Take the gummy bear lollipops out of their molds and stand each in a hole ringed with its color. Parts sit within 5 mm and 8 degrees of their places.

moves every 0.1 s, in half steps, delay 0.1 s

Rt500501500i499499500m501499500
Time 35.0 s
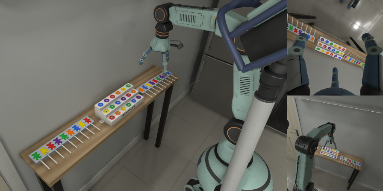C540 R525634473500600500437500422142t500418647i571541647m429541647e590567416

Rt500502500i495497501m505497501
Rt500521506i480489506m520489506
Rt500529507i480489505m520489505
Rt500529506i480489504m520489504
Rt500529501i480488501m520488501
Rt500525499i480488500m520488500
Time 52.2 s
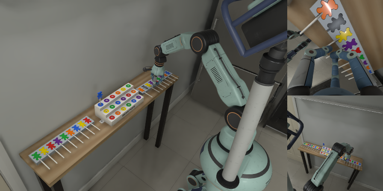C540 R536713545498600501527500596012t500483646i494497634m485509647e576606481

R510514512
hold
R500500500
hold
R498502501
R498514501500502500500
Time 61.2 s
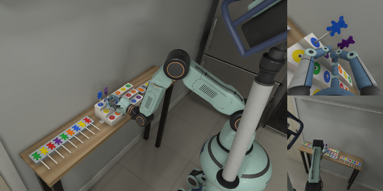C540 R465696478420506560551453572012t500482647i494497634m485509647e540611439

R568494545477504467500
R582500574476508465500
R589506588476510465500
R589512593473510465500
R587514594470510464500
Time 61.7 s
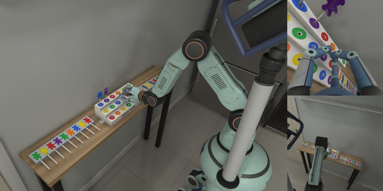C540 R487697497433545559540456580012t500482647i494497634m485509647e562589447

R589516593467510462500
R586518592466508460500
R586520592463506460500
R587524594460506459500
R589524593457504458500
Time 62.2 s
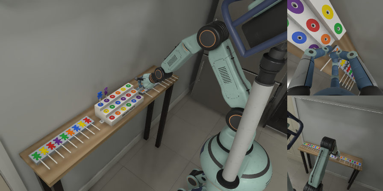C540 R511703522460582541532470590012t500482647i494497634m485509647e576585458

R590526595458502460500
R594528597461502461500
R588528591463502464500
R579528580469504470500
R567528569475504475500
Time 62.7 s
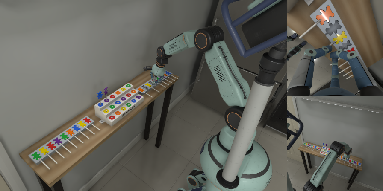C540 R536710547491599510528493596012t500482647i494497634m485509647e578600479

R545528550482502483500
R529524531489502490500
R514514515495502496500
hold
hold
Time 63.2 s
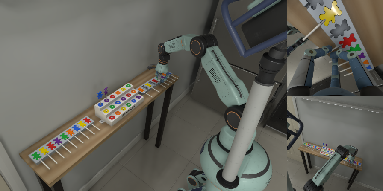C540 R543715554500600500529500596012t500482647i494497634m485509647e579611487

hold
hold
R498514501
R498526501500498500500
R500526500
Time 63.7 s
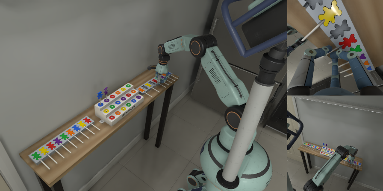C540 R543717554500600500529500596012t500482647i494497634m485509647e578612487

R500518500
R500510500
hold
hold
Rt500511499m507496500
Rt500514497m510494497
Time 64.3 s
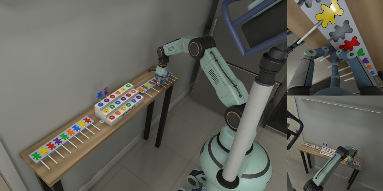C540 R543721554500600500528500596012t500483647i494497634m485509647e578614488

Rt500514496m511494496
Rm512493493
Rm513492491
R500500500t500513493m512492492
hold
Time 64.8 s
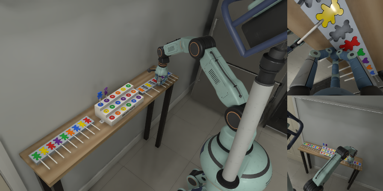C540 R543721554500600500528500596001t500492646i493498633m492506645e578614488

hold
Rm510491493
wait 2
R498492501
R498480501
R498466501
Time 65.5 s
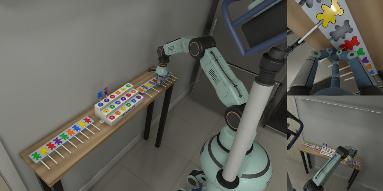C540 R543719554500600500528500596001t500493646i493498633m492507646e578613488

R496456498503500501500i502498501
R480452479515502509500
R460450459529502520500i501498501
R437454438539502528500
R422462424542498533500
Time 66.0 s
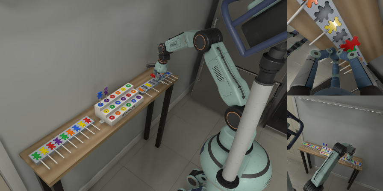C540 R537707549490598515530489595000t500493646i493498633m492507646e579601480

R416470418540496534500
R419474423537496533500
R432478437529496531500
R444482448523496526500
R451486455521496522500
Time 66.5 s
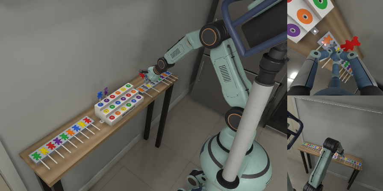C540 R516700530462581544534468588000t500493646i493498633m492507646e578585460

R447484453521496522500
R431480439526494531500
R418478429531492537500
R412476423533492541500
R411476422532490544500
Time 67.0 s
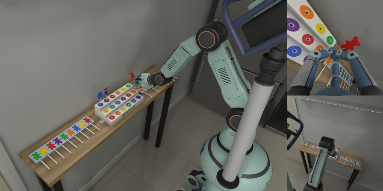C540 R495693512438550560542457580000t500493646i493498633m492507646e569586451

R410482424532490544500
R412486428529490543500
R419492435526490541500
R428496446522492536500
R445504466514494526500
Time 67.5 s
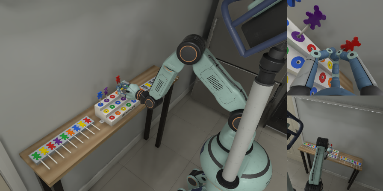C540 R474688495422512562551455573001t500493646i493498633m492507646e554597447

R464508480509496518500
R482506490
hold
hold
hold
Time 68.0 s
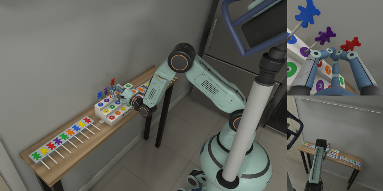C540 R468689491420500561555457572001t500493646i493498633m492507646e545607446

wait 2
R499502503
R498506504499498498500
R498510504
R498510501
R500510500
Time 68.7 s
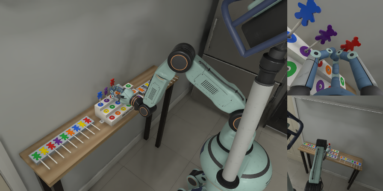C540 R467690492420501560554456572001t500493646i493498633m492507646e545608447

R502512499
R502512499
R500512500
R500512500
R500512500
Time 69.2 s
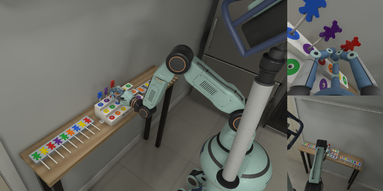C540 R468693491420501560553457572001t500493646i493498633m492507646e544610447

R500510500
R500510500
R500512500
R500512500
hold
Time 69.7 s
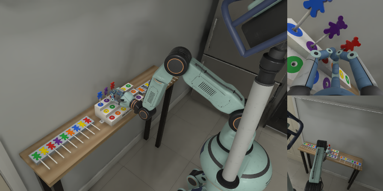C540 R468696491420501560553456572001t500493646i493498633m492507646e543613448

hold
Rt500508495m507494495
Rt500491499m494504499
hold
Rt500491498m493504499
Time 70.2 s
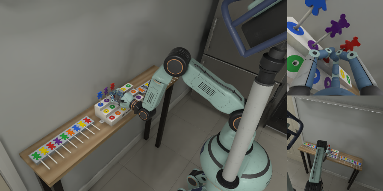C540 R468697491420501560554456572007t500487645i493497633m489509644e542613448

Rt500495501m494502501
Rt500499502m498500502
Rt500501502
Rm501499501
hold
hold
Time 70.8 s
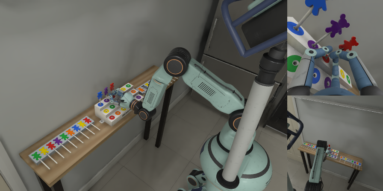C540 R468697491420501560553456572012t500484646i494496633m485510646e542613448

R504498495498500497500
R512496490492500491500
R523490483488500484500m500499500
R532486480483500477500t500499500
R539490494476500470500
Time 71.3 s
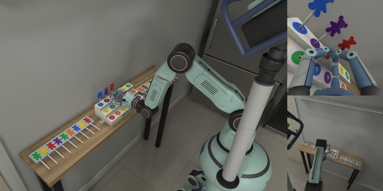C540 R471696489420512559550457575011t500484646i494496634m485509646e545608446

R545498515472500466500
R555504534467500462500
R561510544466502460500
R569514549465504459500
R571518550466506457500
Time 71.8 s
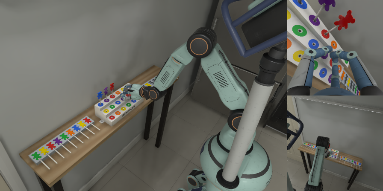C540 R488698497434557549536466587012t500483646i494496634m485509646e566586448

R570520551466506457500
R568522552465504459500
R565524554465504459500
R562526558463504457500
R557528561463504457500
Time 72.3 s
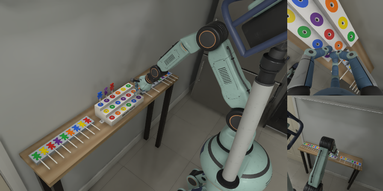C540 R506705511464589528529483594012t500483646i494496634m485509646e573585456

R552530560466504457500
R542530556470502460500
R534532550473502465500
R524530535480502475500
R517528523488502484500
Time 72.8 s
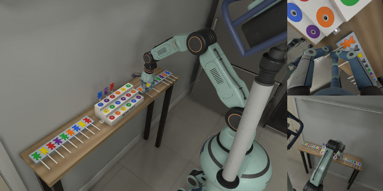C540 R517713524496600503528498596012t500483646i494496634m485509646e568600470

R508518509495500492500
R501506502498500497500
hold
R500500500
R500502500
R498514501
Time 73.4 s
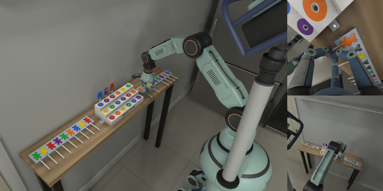C540 R519715525500600500528500596012t500483646i494496634m485509646e566604472

R498524501500502500500
R498524501
R498518501
R500510500
hold
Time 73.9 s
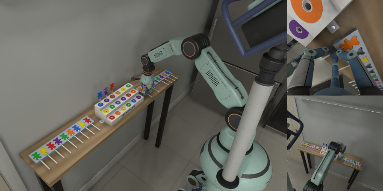C540 R518720526500600500529500596012t500483646i494496634m485509646e565607474

hold
hold
Rt500513497m510494497
hold
Rt500513497m510494497
Rm510493496
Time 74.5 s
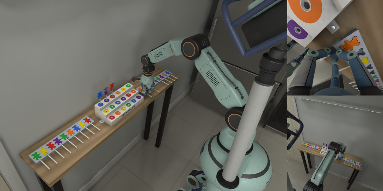C540 R518721526500600500529500596004t500490645i494497634m490507645e565607474

Rm511492494
hold
Rt500513493
hold
Rm510491493
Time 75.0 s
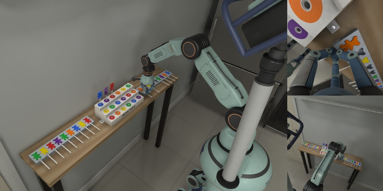C540 R518721526500600500529500596001t500492646i493498634m492507646e565607474

hold
hold
R498492501
R498482501
R498468501501500502500
R499456498502500503500
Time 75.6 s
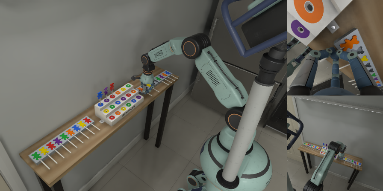C540 R518718526500600500529500596001t500492646i493499634m492507646e565606473

R492450491513500513500
R479450482525498525500
R463452471533496534500
R452460464533496538500
R446466463534494540500
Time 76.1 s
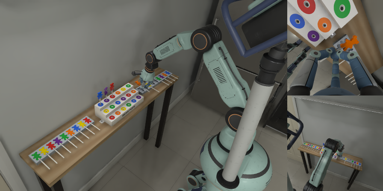C540 R510704521476595522529486595001t500492646i493499634m492507646e572589461

R444470464534494540500
R444472464534494540500
R443472465535494541500
R445474466534496543500
R447476467534496543500
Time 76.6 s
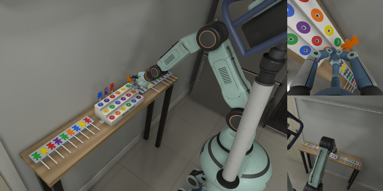C540 R496697513446571544532469589001t500493646i493499634m492507646e573584453

R450480470533496541500
R452482469533496541500
R453484470534496543500
R455486474534496543500
R460492478529498539500
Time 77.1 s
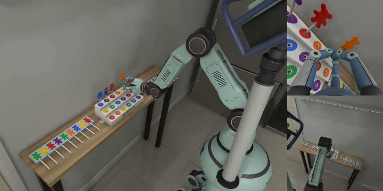C540 R481690504423526559545457578001t500493646i493499633m492507646e559594452

R465496482526498533500
R474500488521498527500
R480504494514500519500
R489504497506500510500
hold
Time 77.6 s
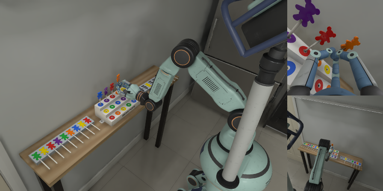C540 R475689501420501560554456572001t500493646i493499633m492507646e550605453

R500500500501500502500
hold
hold
hold
R502504499499500498500
R504508500
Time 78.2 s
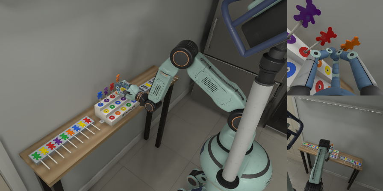C540 R475689501420499560554456572001t500493646i493499633m492507646e549607453

R502510499499500498500
R502512499
R500512500
R500512500
R500512500
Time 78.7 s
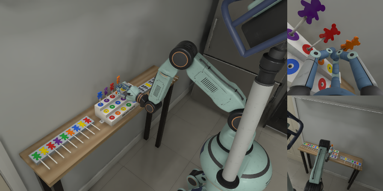C540 R475692500420501560554456572001t500493646i493499633m492507646e548609454

R500512500
R500512500
R500510500
R500510500
R500512500
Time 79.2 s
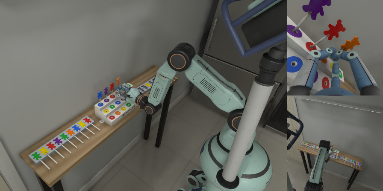C540 R475695500420501560554456572001t500493646i493499633m492507646e547611454

R500512500
R500512500
hold
hold
Rt500508495m506494495
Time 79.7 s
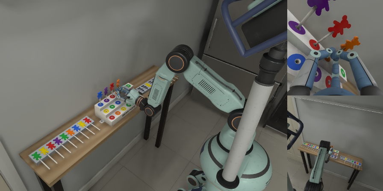C540 R475698500420501560554456572001t500493646i493499633m492507646e546613455

Rt500491499m494504499
Rt500492498
Rt500491498m493504499
Rt500495501m495502501
Rt500498502m498499501
